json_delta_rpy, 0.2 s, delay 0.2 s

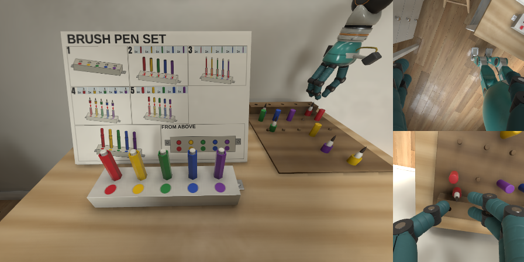R 436 -597 95, 1 0 -100, 17 99 0, 24, tips 0 -21 145, 12 20 146, -12 20 146. L 313 358 418, 0 -1 -100, 1 -100 1, 126, tips 0 75 145, 12 -74 147, -12 -74 147. Base. Head -24 37. Camera 188 -36 278, 73 -33 -60, -41 -91 0

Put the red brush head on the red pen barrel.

{}
